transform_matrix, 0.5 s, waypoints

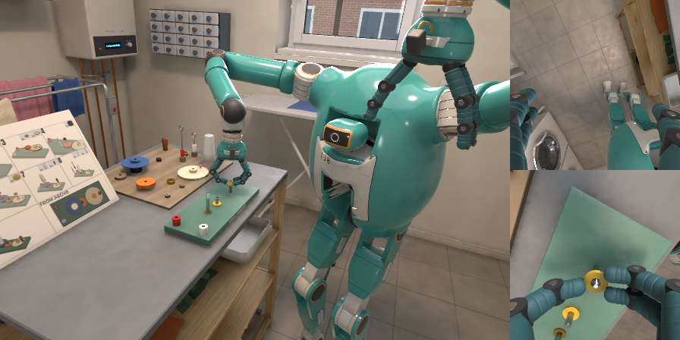R 337 -254 56, 2 -1 -100, -82 57 -2, 17, tips 0 -18 129, 12 17 130, -12 16 130. L 395 279 405, 0 0 -100, 0 -100 0, 126, tips 0 75 145, 12 -74 147, -12 -74 147. Base. Camera 899 482 540, -61 -67 -42, -76 65 5
right matrix: -0.574 -0.819 0.018 0.337 -0.819 0.574 -0.009 -0.254 -0.003 -0.020 -1.000 0.056; gripper: 0.017; thumb: 0.000 -0.018 0.129; index: 0.012 0.017 0.130; middle: -0.012 0.016 0.130
left matrix: 1.000 0.000 0.002 0.395 0.000 -1.000 -0.003 0.279 0.002 0.003 -1.000 0.405; gripper: 0.126; thumb: 0.000 0.075 0.145; index: 0.012 -0.074 0.147; middle: -0.012 -0.074 0.147
base: 0.000 0.000 0.000

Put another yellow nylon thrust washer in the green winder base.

right matrix: -0.569 -0.823 0.006 0.337 -0.823 0.569 0.000 -0.254 -0.004 -0.005 -1.000 0.044; gripper: 0.002; thumb: 0.000 -0.013 0.127; index: 0.012 0.013 0.129; middle: -0.012 0.013 0.129
left matrix: 1.000 0.000 0.002 0.396 0.000 -1.000 -0.003 0.278 0.002 0.003 -1.000 0.405
base: -0.001 0.000 0.000
